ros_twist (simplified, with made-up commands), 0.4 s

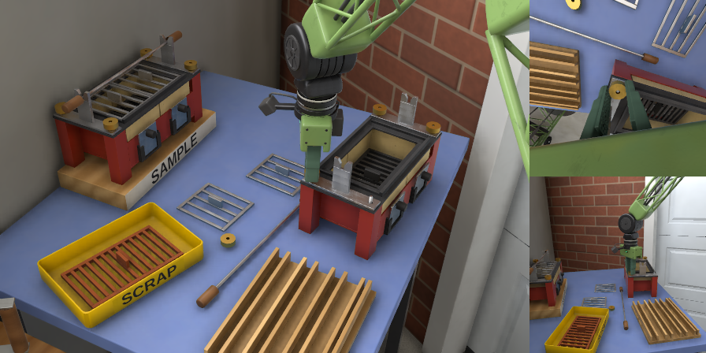R 868 18 124, 0 0 -100, 92 -39 0, 25. Base. Camera 66 416 797, 74 -29 -60, -35 -93 1

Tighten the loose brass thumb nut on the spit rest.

twist: {linear: {x: 0.000, y: -0.002, z: 0.000}, angular: {x: 0.02, y: 0.00, z: -1.54}}
gripper: {position: 0.000}
cmd_vel: {linear: {x: 0.000, y: 0.000}, angular: {z: 0.000}}
